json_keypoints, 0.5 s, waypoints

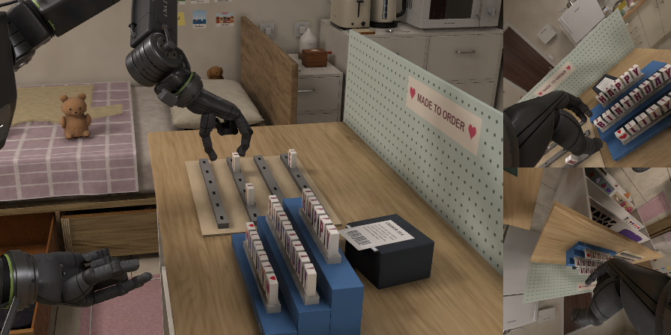R 453 -297 225, 94 22 25, 2 71 -71, 29, tips 12 11 104, 12 68 105, 5 37 62, -9 34 56, -18 33 50. L 502 114 220, 12 1 -99, -94 -32 -12, 36, tips 13 -15 105, 19 -64 105, 5 -64 105, -9 -34 56, -18 -32 51. Base. Camera 650 -930 627, -9 92 -38, 99 10 1
{"right": {"points": [340.5, -324.2, 194.7, 452.9, -314.5, 242.4, 453.9, -280.0, 207.7], "thumb": [12.3, 10.8, 104.3], "index": [12.5, 67.8, 105.4], "middle": [5.3, 36.8, 62.4], "ring": [-8.5, 33.9, 55.5], "little": [-18.3, 32.8, 50.2]}, "left": {"points": [487.6, 113.2, 339.4, 476.0, 105.3, 216.9, 528.9, 123.5, 223.7], "thumb": [12.8, -14.9, 104.8], "index": [19.5, -63.8, 105.4], "middle": [5.1, -63.8, 105.3], "ring": [-8.5, -33.6, 55.7], "little": [-18.1, -32.5, 50.5]}, "base": [0.0, 0.0, 0.000]}

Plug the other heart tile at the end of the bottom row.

{"done": true}
